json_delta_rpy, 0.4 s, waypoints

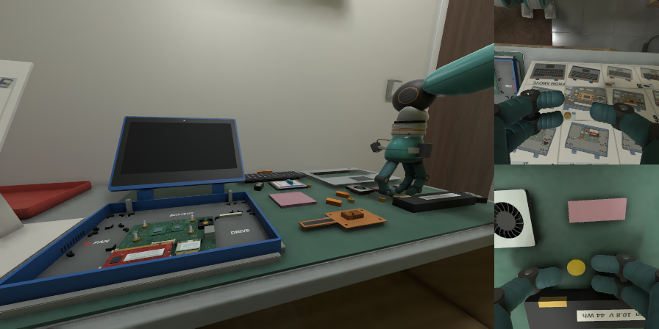R 473 -487 13, 0 0 -100, 0 -100 0, 28, tips 0 -23 130, 12 22 131, -12 22 131. L 371 342 248, 0 1 -100, 1 100 1, 24, tips 0 22 129, 12 -20 131, -12 -20 130. Base. Camera 188 -24 164, 95 -25 -18, -25 -97 0

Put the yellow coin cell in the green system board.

{"right": {"position": {"x": 0.5, "y": -1.2, "z": -9.7}, "rotation": {"roll": -0.4, "pitch": 0.1, "yaw": 0.0}, "thumb": {"thumb_x": 0.0, "thumb_y": -0.1, "thumb_z": 0.0}, "index": {"index_x": 0.0, "index_y": 0.6, "index_z": 0.2}, "middle": {"middle_x": 0.0, "middle_y": 0.1, "middle_z": -0.1}}, "left": {"position": {"x": -0.2, "y": 0.1, "z": -0.1}, "thumb": {"thumb_x": 0.0, "thumb_y": 0.6, "thumb_z": 0.0}, "index": {"index_x": 0.0, "index_y": 0.1, "index_z": 0.1}, "middle": {"middle_x": 0.0, "middle_y": 0.1, "middle_z": 0.1}}}
